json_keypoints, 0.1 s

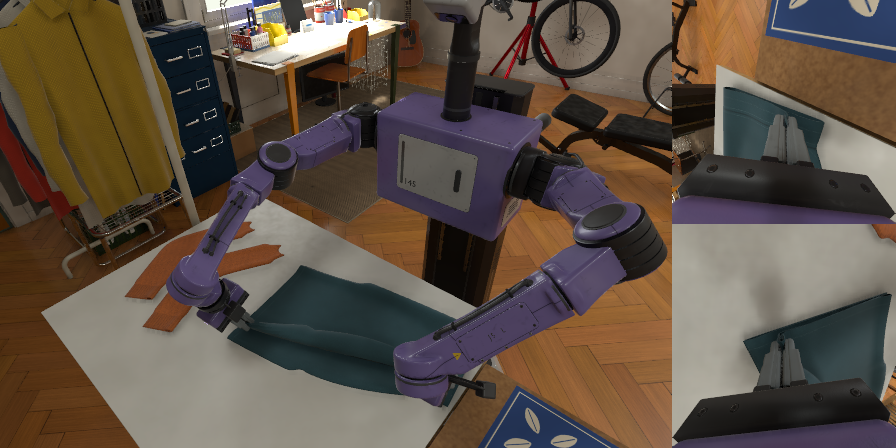R 595 -188 831, -38 1 -93, -92 -8 37, 7. L 436 234 831, -57 1 -82, 82 7 -57, 6. Base. Camera 904 400 1567, -58 -54 -60, -65 76 -5
{"right": {"points": [640.0, -188.2, 942.7, 607.1, -186.5, 826.5, 582.5, -188.5, 836.5]}, "left": {"points": [504.9, 233.1, 929.2, 446.7, 235.2, 823.5, 425.7, 233.4, 838.1]}, "base": [0.0, 0.0, 0.000]}

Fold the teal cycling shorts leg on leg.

{"right": {"points": [641.2, -188.3, 941.5, 607.7, -186.7, 825.6, 584.4, -188.6, 835.0]}, "left": {"points": [504.5, 233.3, 929.2, 446.8, 235.6, 823.1, 424.6, 233.6, 838.6]}}
